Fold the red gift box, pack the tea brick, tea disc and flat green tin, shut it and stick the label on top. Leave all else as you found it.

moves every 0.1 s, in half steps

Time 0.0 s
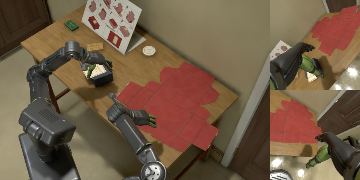C553 R499826443500600500592500540096t515488623i521606624m504606625r487607622l472604602e511781364 L449819516500600501409501459096t515512623i521394624m504394625r487393622l472396602e372823513

R500498498 L500498498
Lm500502500
Li498500500m500519499r500511501l500502501
L499496496i496500500m500544485r500542494l502524507
Li495500500m502555462r502563467l506554496
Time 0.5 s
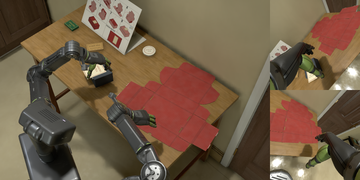C553 R499826443500600500592500540096t515488623i521606624m504606625r487607622l472604602e511781364 L449819516500600500409500459086t515512623i518395624m504427618r487422620l473410608e372823513

Lm502541456r503551448l507561468
Li498500500m502518469l504538454
Ll502511463
Lm500501494l500500484
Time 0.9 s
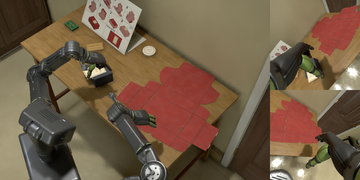C553 R499826443500600500592500540096t515488623i521606624m504606625r487607622l472604602e511781364 L449819515500600500409500459072t515512623i516395624m506456579r490460571l479461563e372823513

Lm500500495r500500495l501500494
Rm500498500 Ll500500498
Ri498500500m500481499r500489501l500498501 Lr500500498
Ri496500500m500456485r500458494l502476507 Lr500500499
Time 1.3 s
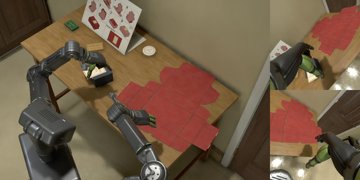C553 R499826443500600500592500540096t515488623i520606624m504594625r487600622l472602603e511781364 L449819515500600501409500459072t515512623i516395624m506456574r490460567l479461560e372822513

Ri495500500m502445462r502437467l506446496
Rm502459456r503449447l507439468
Ri498500500m502482469r502476456l505461455
Rl501489465
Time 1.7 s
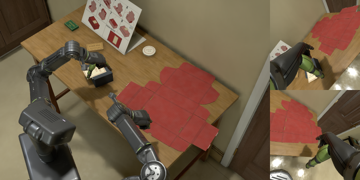C553 R499826443500600500592500540071t515488623i516604624m506544580r490539572l479538570e511781364 L449819515500600501409500459072t515512623i516395624m506456574r490460567l479461560e372822513

Rm500499493r500500496l500501484
Rr500500498l500501494
Rr500501496l501500497 B501499503
B505498512
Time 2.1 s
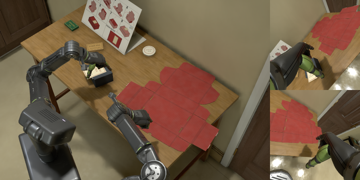C553 R499826443500600500591500541072t515488623i516605624m506543575r490540568l479539560e511781364 L449819516500600500409500459072t515512623i516395624m506456574r490460567l479461560e372822513

R499498496r500500498 B510496524
Rr500500499 B515493536
B520491547
B524490556
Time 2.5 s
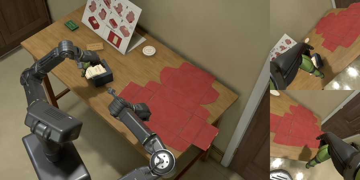C553 R499826454500600500586500551072t515488623i516605624m506543575r490540566l479539560e520781375 L440819520500600501415501448072t515512623i516395624m506456574r490460567l479461560e366822508

B528489563
B530489569
B532488574
B532488576
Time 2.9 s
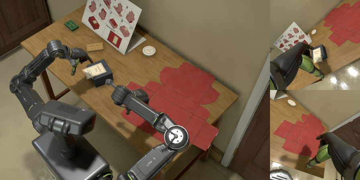C553 R496826473500600500573500569072t515488623i516605624m506543575r490540566l479539560e533781400 L425819525500600501428500431072t515512623i516395624m506456574r490460567l479461560e355823498

B532488576
B532488574
B531488571
B528489564
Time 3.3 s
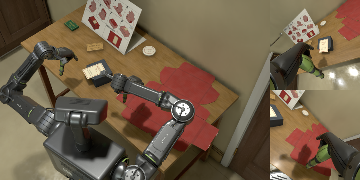C553 R489826492500600500556500583072t515488623i516605624m506543575r490540566l479539560e541781429 L408819527500600501445500416072t515512623i516395624m506456574r490460567l479461560e345823485

B524490557
B520491548
B516493538
B511495527
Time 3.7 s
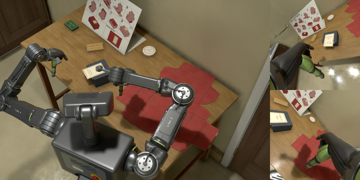C553 R483826502500600500544500590072t515488623i516605624m506543575r490540566l479539560e543781449 L398819526500600501457500410072t515512623i515395624m506456574r490460567l479461560e341823475

B506497515
hold
hold
hold
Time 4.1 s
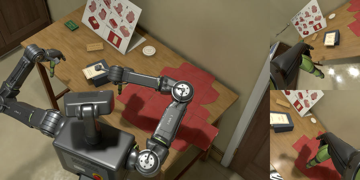C553 R482826503500600500542500591072t515488623i516605624m506543575r490540566l479539560e543781452 L397819525500600501458501409072t515512623i516395624m506456574r490460567l479461560e341823473

hold
hold
R501498498
R499500494499498502500
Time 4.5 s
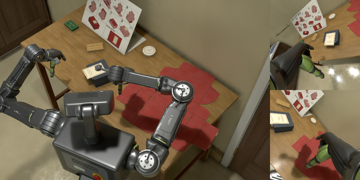C553 R482826503500600500542500591072t515488623i516605624m506543575r490540566l479539560e543781452 L397819526500600500458500409072t515512623i516395624m506456574r490460567l479461560e340822473

R494504491495498505500
R491510488492496510500
R488514482489494515500e510510498
R484516475484492520500e515510494
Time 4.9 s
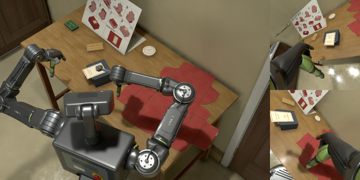C553 R479829500491599492538511592072t515488623i516605624m506543575r490540566l479539560e545783452 L397819526500600500458500409072t515512623i516395624m506456574r490460567l479461560e340822473

R477516470481490525500e518518496
R471516466478490530500e519524495
R468512460476490536500e525528492
R465506455475488541500e525534492
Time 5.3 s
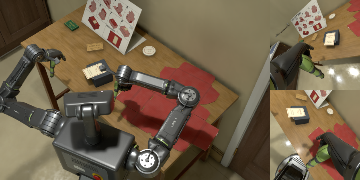C553 R471832492468591474526534590072t515488623i515606624m506543575r490540566l479539560e550788451 L397819526500600501458500409072t515512623i516395624m506456574r490460567l479461560e340823473

R462498453474488545500e528538489
R460488452471490552500e528540487
R460476450470494558500e531542483
R460460452470496564500e536548477
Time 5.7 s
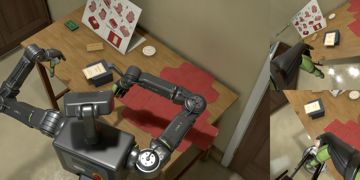C553 R461828481439565455501558581072t515488623i515606624m506543575r490540566l479539560e556797447 L397819526500600500458500409072t515512623i516395624m506456574r490460567l479461560e340823473

R468444458470498566500e533550476
R478430468471502570500e535552473
R491418479470508575500e535552465
R507408494468514575500e534554461
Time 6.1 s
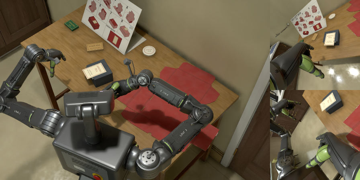C553 R456810475415513449469566568072t515488623i515606624m506543575r490540566l479539560e564807441 L397819526500600501458500409072t515512623i516395624m506456574r490460567l479461560e341823473

R525402511466522576500e533550457
R545400526464528576500e534552451
R567406542464532574500e529552450
R589418555459538573500e528550444
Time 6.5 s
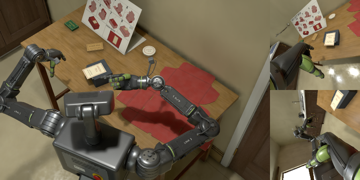C553 R465790482414460468449560562072t515488623i515606624m506543575r490540566l479539560e571818431 L397819526500600501458500409072t515512623i516395624m506456574r490460567l479461560e340823473

R608438567455542570500e527544440
R626458575450544567500e523540439
R639484579445546562500e519538440
R649510576440546559500e517534439
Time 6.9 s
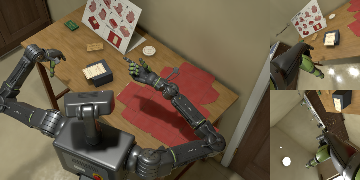C553 R493779500442420516441555559072t515488623i515606624m506543575r490540566l479539560e576826418 L397819526500600501458500409072t515512623i516395624m506456574r490460567l479461560e341823473

R654534571437544558500e517526439
R656556562433542557500
R653578551431542555500
R648590536429540556500e509510449
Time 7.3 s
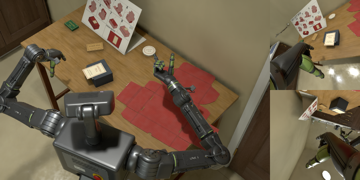C553 R533794517497431572434556550072t515488623i515606624m506543575r490540566l479539560e580830405 L397819526500600501458500409072t515512623i516395624m506456574r490460567l479461560e340823473

R641602523425538558500e508504455
R631608507426536560500e507498461
R621608490427538564500e507494470
R605602474427536566500e507490476
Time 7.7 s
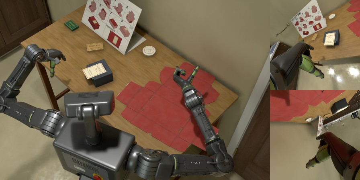C553 R562820518540488591422547541072t515488623i515606624m506543575r490540566l479539560e582829396 L397819525500600501458500409072t515512623i516395624m506456574r490460567l479461560e341823473

R585590460431534565500e507486484
R564574448437534564500e506484488
R546560440441532563500e504486493
R528544436444530558500
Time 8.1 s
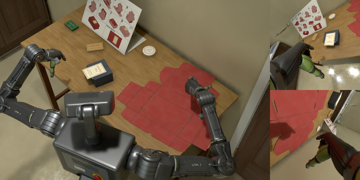C553 R575838505551550570414526544072t515488623i515606624m506543575r490540566l479539560e583826393 L397819525500600501458500409072t515512623i516395624m506456574r490460567l479461560e341823473

R518530434447526553500
R507518433452524550500
R499508434457520547500
R493500436460516542500
